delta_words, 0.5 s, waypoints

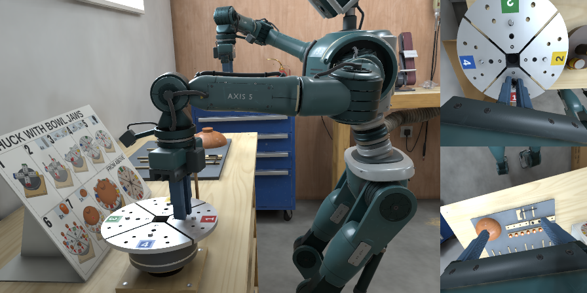R 22 120 1298, 0 100 0, -13 0 -99, 110. L -82 278 611, 0 100 0, 38 0 93, 12. Base. Camera 403, -1 26 97, 100 6 0

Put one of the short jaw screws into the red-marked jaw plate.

R right 0 L away 1 cw 35 close 12 B500500500
